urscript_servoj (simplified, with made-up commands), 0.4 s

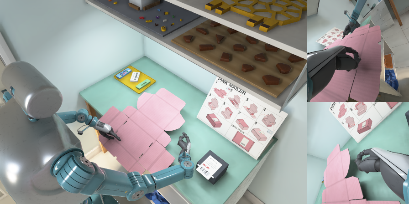R joints 34 11 13 49 78 -65 13, 592 -203 873, 9 99 -8, 90 -12 -41, 0, tips 33 78 94, 29 109 122, 5 41 64. L joints -2 31 -27 109 50 -41 -35, 361 110 782, 15 -21 -97, -55 79 -26, 0, tips 33 -78 95, 29 -110 121, 5 -40 64. Torso joints 349. Base. Camera 4 -687 1962, 46 51 -73, 73 -69 -3
right: servoj([0.5880, 0.1923, 0.2234, 0.8513, 1.3689, -1.1262, 0.2260])
right: rq_move(255)
right: set_thumb([0.033, 0.078, 0.094])
right: set_index([0.029, 0.109, 0.122])
right: set_middle([0.005, 0.041, 0.064])
left: servoj([-0.0297, 0.5328, -0.4729, 1.9064, 0.8773, -0.7159, -0.6181])
left: rq_move(255)
left: set_thumb([0.033, -0.078, 0.095])
left: set_index([0.029, -0.110, 0.121])
left: set_middle([0.005, -0.040, 0.064])
set_torso([0.349])
set_base([0.000, 0.000, 0.0000])

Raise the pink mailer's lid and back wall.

right: servoj([0.6506, 0.1349, 0.2203, 0.6762, 1.3687, -1.0497, 0.0948])
right: set_thumb([0.033, 0.078, 0.095])
left: servoj([-0.0288, 0.5304, -0.4738, 1.9056, 0.8704, -0.7206, -0.6145])
left: set_thumb([0.033, -0.078, 0.094])
left: set_index([0.029, -0.109, 0.121])
